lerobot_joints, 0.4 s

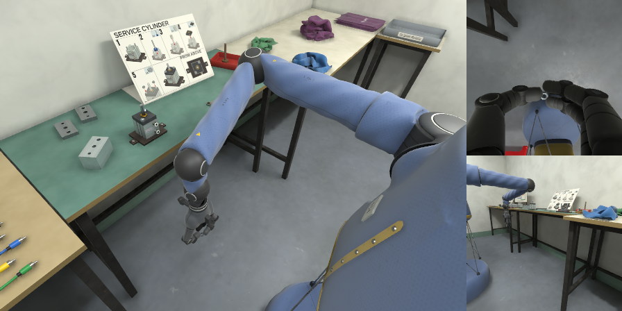R joints 91 19 -107 117 -75 -8 -75, 584 21 575, 1 0 -100, -14 -99 0, 2, tips 0 -14 159, 15 6 159, -15 14 161. Torso joints 444. Base. Camera 276 383 1420, 34 -64 -69, -87 -50 4
{"j1.pos": 91.1, "j2.pos": 19.4, "j3.pos": -106.7, "j4.pos": 117.4, "j5.pos": -75.1, "j6.pos": -7.6, "j7.pos": -75.0, "grip.pos": 1, "thumb_x.pos": 0.0, "thumb_y.pos": -14.3, "thumb_z.pos": 159.1, "index_x.pos": 15.2, "index_y.pos": 6.4, "index_z.pos": 158.8, "middle_x.pos": -15.2, "middle_y.pos": 13.9, "middle_z.pos": 160.9, "t1.pos": 444.2, "forward.pos": 0.0, "left.pos": 0.0, "turn_left.pos": 0.0}

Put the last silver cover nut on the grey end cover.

{"j1.pos": 98.0, "j2.pos": 20.2, "j3.pos": -101.9, "j4.pos": 120.3, "j5.pos": -78.5, "j6.pos": 1.8, "j7.pos": -75.2, "grip.pos": 0, "thumb_x.pos": 0.0, "thumb_y.pos": -10.8, "thumb_z.pos": 157.3, "index_x.pos": 15.2, "index_y.pos": 6.3, "index_z.pos": 158.9, "middle_x.pos": -15.2, "middle_y.pos": 8.0, "middle_z.pos": 157.9, "t1.pos": 444.8, "forward.pos": -0.1, "left.pos": 0.1, "turn_left.pos": 0.0}
